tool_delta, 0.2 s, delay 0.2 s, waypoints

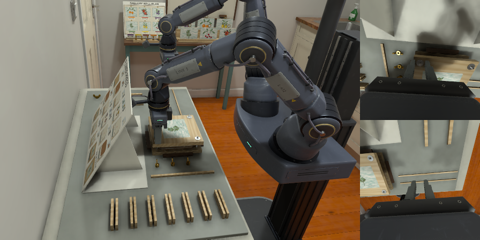R -25 498 1119, 0 100 1, -18 0 98, 20. L -39 578 797, 1 100 0, -18 0 98, 26. Base. Camera 656, 4 53 85, 100 -7 0

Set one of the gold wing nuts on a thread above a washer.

R500500500 L502479473500500540495 B500500500
